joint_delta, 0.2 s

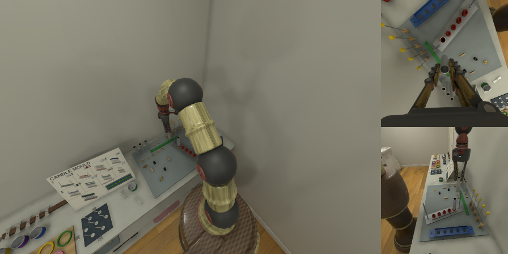R joints 9 23 27 81 0 48 -69, 655 -98 293, 1 0 -100, -86 50 -1, 25. Torso joints 426. Base. Camera 43 144 1054, 52 -39 -76, -60 -80 0

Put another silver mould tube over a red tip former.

R537456499533503517466494 B500500500
